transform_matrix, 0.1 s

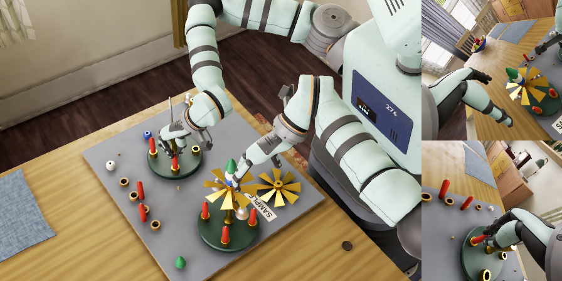R 536 -238 103, 0 0 -100, 77 -64 0, 3, tips 9 29 105, 20 43 106, 5 47 106. L 468 17 272, 0 0 -100, -100 0 0, 81, tips 13 10 103, 18 -89 104, 3 -90 105. Camera 827 470 1049, -32 -56 -76, -87 49 0
right matrix: 0.644 0.765 -0.002 0.536 0.765 -0.644 0.001 -0.238 -0.001 -0.002 -1.000 0.103; gripper: 0.003; thumb: 0.009 0.029 0.105; index: 0.020 0.043 0.106; middle: 0.005 0.047 0.106
left matrix: 0.000 -1.000 -0.003 0.468 -1.000 0.000 0.001 0.017 -0.001 0.003 -1.000 0.272; gripper: 0.081; thumb: 0.013 0.010 0.103; index: 0.018 -0.089 0.104; middle: 0.003 -0.090 0.105

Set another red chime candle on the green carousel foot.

right matrix: 0.643 0.766 -0.003 0.536 0.766 -0.643 0.000 -0.239 -0.002 -0.002 -1.000 0.102; gripper: 0.004; thumb: 0.009 0.027 0.105; index: 0.020 0.045 0.106; middle: 0.005 0.049 0.105
left matrix: 0.000 -1.000 -0.002 0.468 -1.000 0.000 0.002 0.016 -0.002 0.002 -1.000 0.272
